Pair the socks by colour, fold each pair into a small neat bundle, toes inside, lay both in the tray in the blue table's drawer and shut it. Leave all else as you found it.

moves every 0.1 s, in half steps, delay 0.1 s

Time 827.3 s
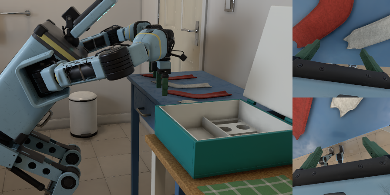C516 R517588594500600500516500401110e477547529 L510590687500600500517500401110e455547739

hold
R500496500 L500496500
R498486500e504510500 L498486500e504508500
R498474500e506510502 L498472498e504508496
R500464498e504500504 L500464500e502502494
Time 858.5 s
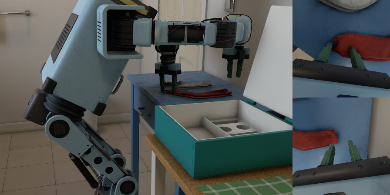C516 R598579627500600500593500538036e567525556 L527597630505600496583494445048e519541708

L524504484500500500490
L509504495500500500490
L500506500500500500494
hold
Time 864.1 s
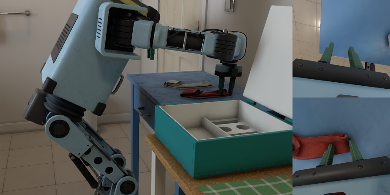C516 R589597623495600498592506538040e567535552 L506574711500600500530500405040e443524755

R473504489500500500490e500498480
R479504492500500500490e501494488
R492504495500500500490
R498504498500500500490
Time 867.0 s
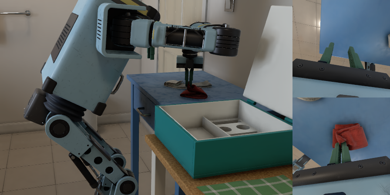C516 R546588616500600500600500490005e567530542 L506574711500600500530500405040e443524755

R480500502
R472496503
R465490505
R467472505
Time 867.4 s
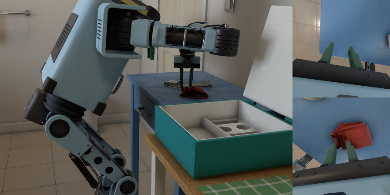C516 R543588616500600500599500489034e567530543 L506574711500600500530500405040e443524755

R475452506502498500500
R498442518502496502500e502462516
R527448535500492502500
R554478561500488504500
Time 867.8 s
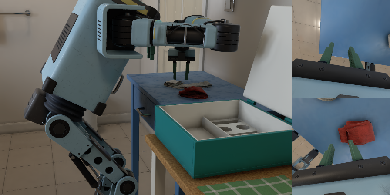C516 R538579618500600500600500491040e567525546 L506574711500600500530500405040e443524755

R573508581500484504500
R582522590500480504500
R584524592500480504500
R582526590500482504500
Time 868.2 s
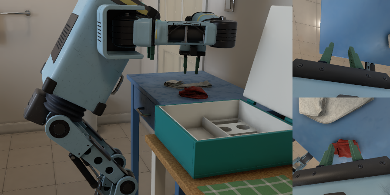C516 R552577635497600500600503502040e567525558 L506574711500600500530500405040e443524755

R578526588500482502500
R569532577500484502500e476510584
R558538564500486502500e473510576
R540546542500490500500
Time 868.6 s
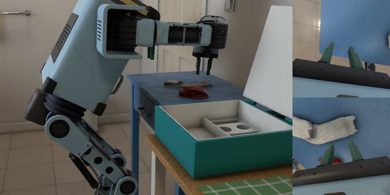C516 R569583654494600499599506515040e563528577 L506574712500600500530500405040e443524755

R522554522
R509560509 L500500498
R504558502
R500538500
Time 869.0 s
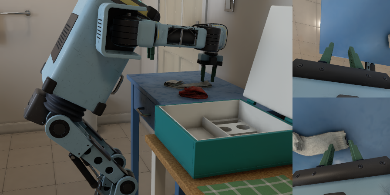C516 R575593660494600498598506520040e559533586 L506574711500600500530500405040e443524755

R500514500
hold
hold
R486504497500500500460
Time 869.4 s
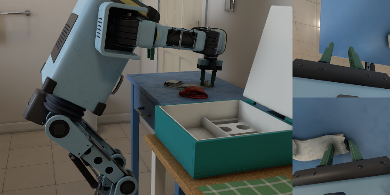C516 R575597660494600499598506520040e559535586 L506574711500600500530500405040e444524755

R472504495
R478504496
hold
hold
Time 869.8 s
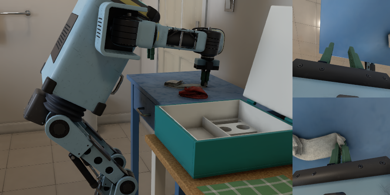C516 R571597659494600499598506520006e559536584 L506574711500600500530500405040e444524755

hold
hold
hold
R488472497500500496500
R476440496503500492500e514460481
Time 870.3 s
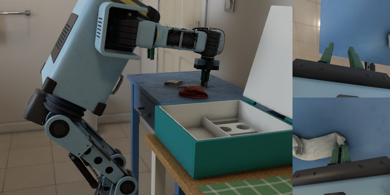C516 R571597659494600498598506520005e559536584 L506574711500600500530500405040e443524755

R466426495503504492500
R459432492501508494500
R447444491500514496500
R437456490500520498500
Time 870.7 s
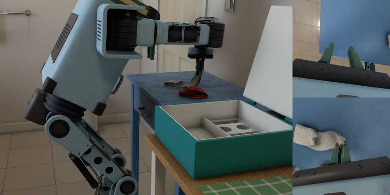C516 R562582657500600500599500516005e562528580 L506574711500600500530500405040e443524755

R430470493500526500500
R430482499500528502500e497486510
R429496509498528502500
R430508515498528500500
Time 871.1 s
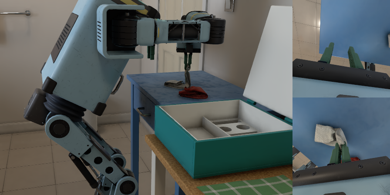C516 R547577656500600500600500497005e562524580 L506574711500600500530500405040e443524755

R436524518500526500500
R448532517502524500500
R458542514500522502500
R467546511500518502500
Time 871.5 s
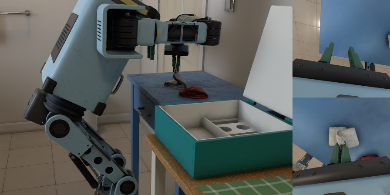C516 R535582660500600500598500478005e560526586 L506574711500600500530500405040e443524755

R483532506500510500500
R494510501
hold
hold
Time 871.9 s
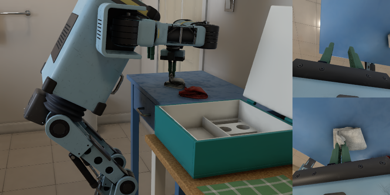C516 R531588661500600500596500472005e558530588 L506574711500600500530500405040e444524755

hold
R492500503500500500535
R481498506
R473496507
R471492509e493490515
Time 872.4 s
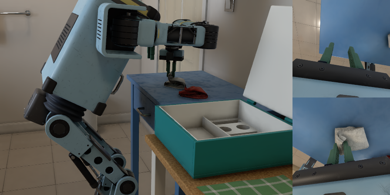C516 R529588661500600500596500472021e558530589 L506574711500600500530500405040e443524755

R471480509
R473466507
R486446495500498500500
R504434478500494500500
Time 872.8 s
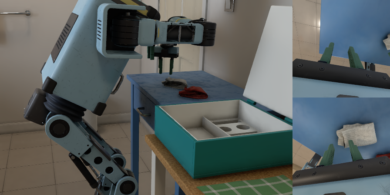C516 R523584663500600500596500472040e556528593 L506574711500600500530500405040e443524755

R523452444500484500500
R538480413500476500500
R546496396500472500500e540496395
R549500390500470500500e535496385
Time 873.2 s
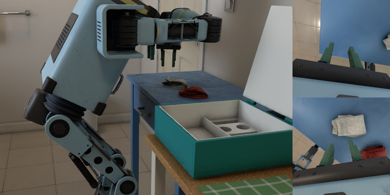C516 R527574652500600500598500483040e561523582 L506574711500600500530500405040e443524755

R549502388500470500500e525500382
R549504388498470500500
R549502388498468500500
R549502388498468500500
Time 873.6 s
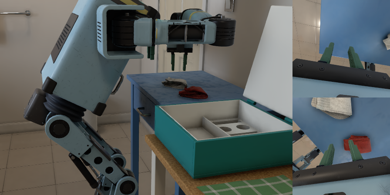C516 R538574628500600500600500505040e567523557 L506574711500600500530500405040e443524755

R547502386498470498500
R544502396498472498500e477498381
R526502434498482500500e483494428
hold
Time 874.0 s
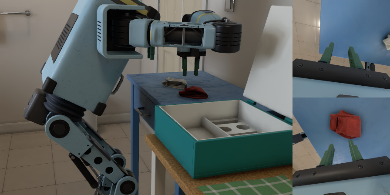C516 R548574605500600500596500527040e565524529 L506574711500600500530500405040e443524755

R500500500
hold
B499500500
B494501500
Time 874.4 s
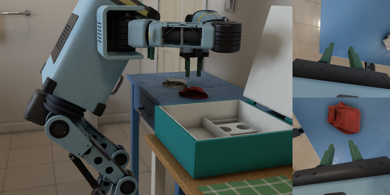C516 R549574602500600500595500530040e564524526 L506574711500600500530500405040e444525755

B483503500
B470504500
B458506500
B449507500
